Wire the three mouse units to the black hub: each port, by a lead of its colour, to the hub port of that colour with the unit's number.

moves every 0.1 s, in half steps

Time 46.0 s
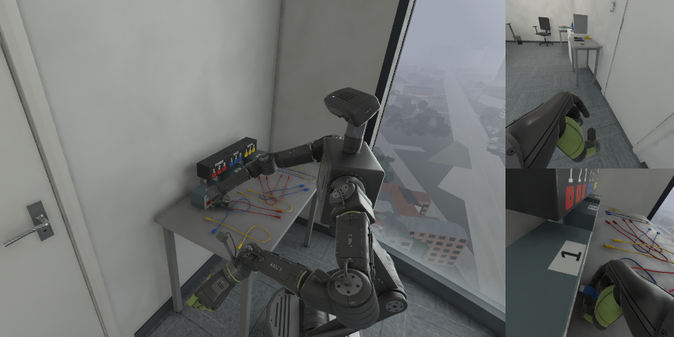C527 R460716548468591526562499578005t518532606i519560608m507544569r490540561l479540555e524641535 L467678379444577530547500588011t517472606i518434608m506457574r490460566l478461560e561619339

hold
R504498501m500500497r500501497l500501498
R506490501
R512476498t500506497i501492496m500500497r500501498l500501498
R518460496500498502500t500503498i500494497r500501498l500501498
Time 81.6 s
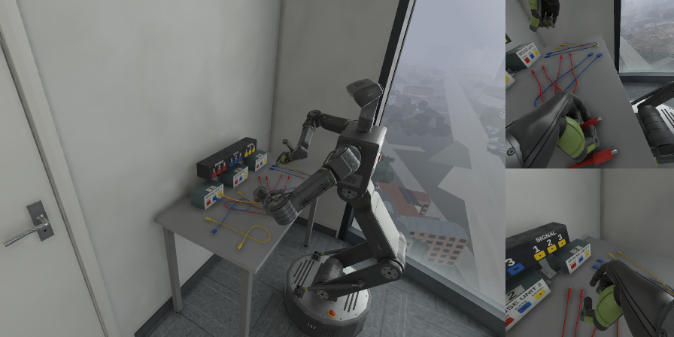C527 R543678612436576511516500599012t517528607i518566608m506544574r490540566l478539560e599613642 L546717538539592492478500402002t518467606i519443608m507457574r490460567l479461560e537649452

L504496497500500500500t499496498i500503498m500500498r500500497l500500498
L504480499t500492497i501505497m500500497l501500497
L501460504500496498500t501494498i501504498m500500497r500500497
L493434507499488492500t501497499i501503499m500500497r500500497l501500497e489470491
L481410509498480486500i500503499m500500497r500500497
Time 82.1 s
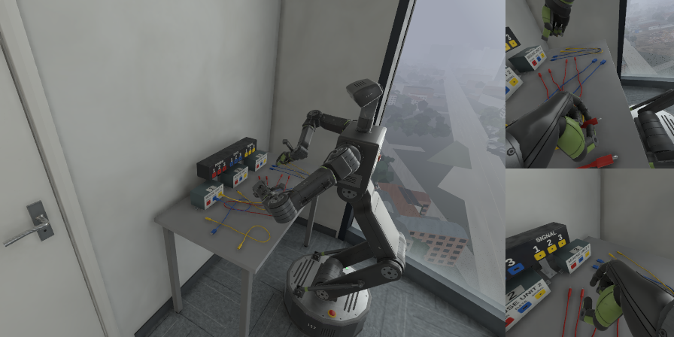C527 R543678612436576511516499599012t517528607i518566608m506544574r490540566l478539560e599613642 L545707539543590494484501401000t518465605i519443607m507457570r490460562l479461556e536645450

L475400510498474482500m500500497r500500497l500500497
L475398508499472480500m500500497r500500497
L473404508500470482500m500500497l500499498
L471414508500468484500r500499498
L471430508500468488500m500499498
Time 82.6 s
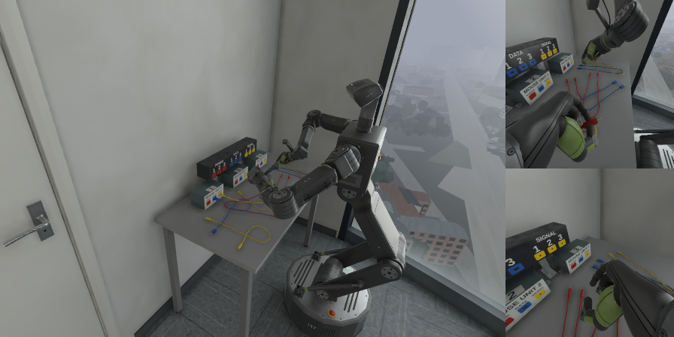C527 R543678612436576511516499599012t517528607i518566608m506544574r490540566l478539560e599613642 L537681542557582508513501401001t518465606i519443607m507457566r490460559l479460553e536636444

L471446506501466492500l500499499
L471460508501464494500r499499499
L471470508502464498500l500499499
L473478506500462500500
L473484506500462500500e507476481
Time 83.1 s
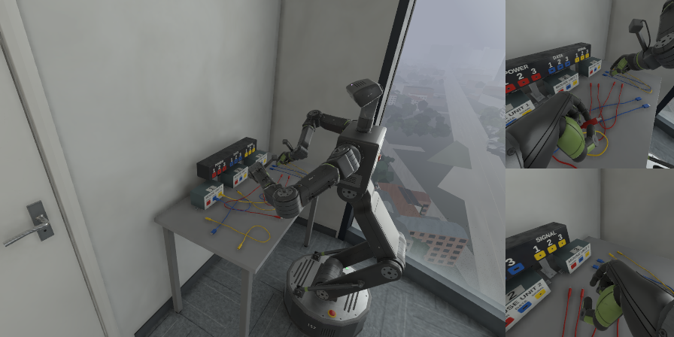C527 R543678612436576511516499599012t517528607i518566608m506544574r490540566l478539560e599613642 L528673544553580528546501411001t518465606i519443607m507456565r490459558l478459552e538630438

L473488506500464500500
L473488508500464502500
L475492508498464502500
L475494508498464502500
L475498508498464502500
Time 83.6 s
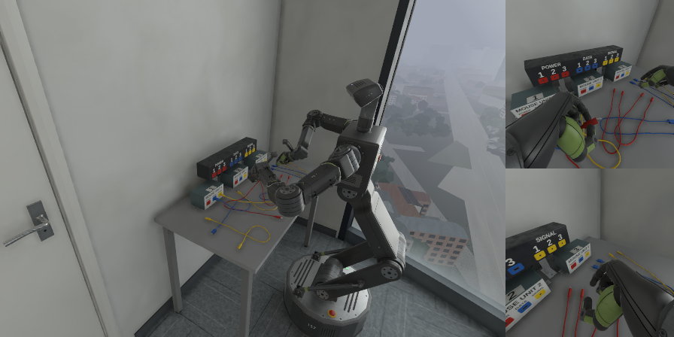C527 R543678612436576511516499599012t517528607i518566608m506544574r490540566l478539560e599613642 L520671546540581543573501432001t518465606i519443607m507456565r490459558l478459552e539626435

L475500508496462503500
L475500508496462503500
L475500508496464503500
L475502508496464503500
L473500510496462503500
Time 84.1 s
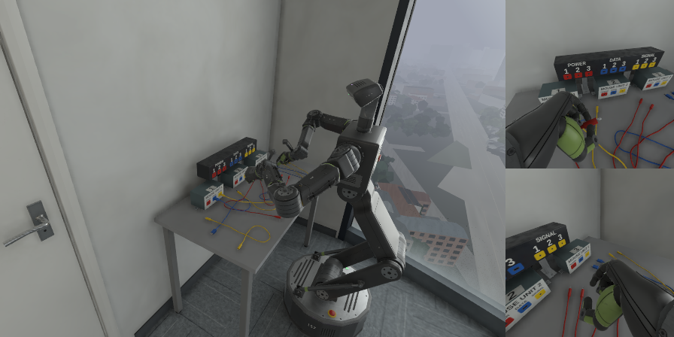C527 R543678612436576511516499599012t517528607i518566608m506544574r490540566l478539560e599613642 L511672548521583551592501460001t518465606i519443607m507456565r490459558l478459552e538629438

L473500510496462503500
L475500510496462501500r500499500
L475502510496464501500t501498499
L475502510494464501500
L473500510494462501500e480520545
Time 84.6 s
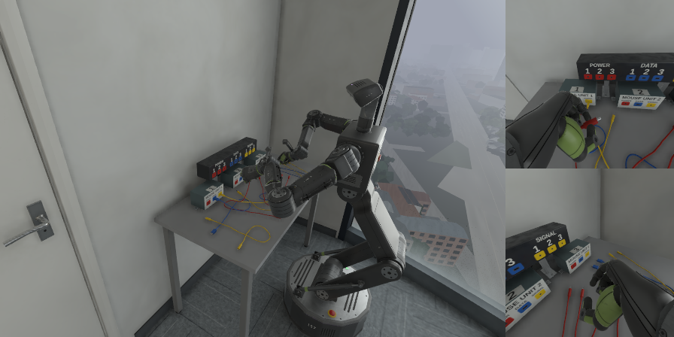C527 R543678612436576511516499599012t517528607i518566608m506544574r490540566l478539560e599613642 L503673550503585552600500495001t519465606i519443607m507456565r490458558l478459552e534636446

L473500510496464501500t500497499i501504498e482520547
L475502510496464501500e483520551
L475502510494464501500e483520555
L473500510494464501500e484516559
L473500512496464499500
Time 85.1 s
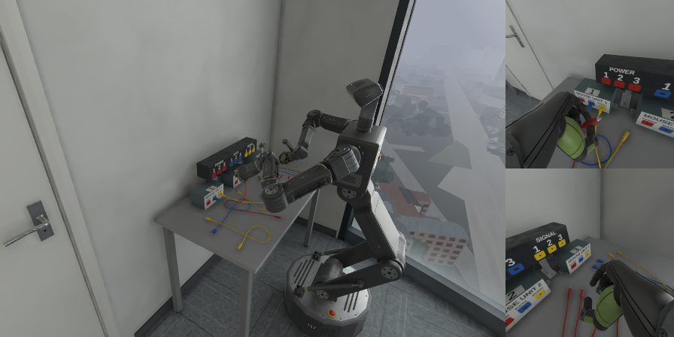C527 R543678612436576511516499599012t517528607i518566608m506544574r490540566l478539560e599613642 L494674552485587546596501529001t519466606i519443607m507456565r490458558l478459552e529641460

L475502511496464499500
L475502511496464499500
L473500510496462499500
L473500510496462499500
L473500512496464499500
